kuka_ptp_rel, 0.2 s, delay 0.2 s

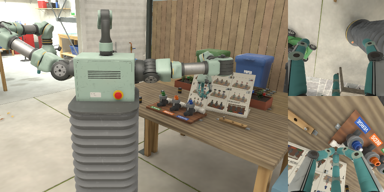R joints 42 96 -43 102 -120 106 100, 326 -575 154, 0 -1 -100, 58 81 -1, 7, tips 0 -12 146, 10 5 146, -10 5 146. L joints -10 116 26 120 -95 107 -86, 334 385 313, 0 0 -100, 0 -100 0, 142, tips 0 82 147, 71 -41 147, -71 -41 147. Torso joints 401. Base. Camera -1133 -149 644, 95 -3 -32, -3 -100 2

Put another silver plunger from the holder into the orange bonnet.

R: PTP_REL {A1 10.88, A2 -7.74, A3 -6.83, A4 1.77, A5 -7.37, A6 9.61, A7 1.87}
R: GRIP(0.0)
L: PTP_REL {A1 0.08, A2 -0.11, A3 -0.07, A4 0.10, A5 -0.08, A6 0.01, A7 0.04}
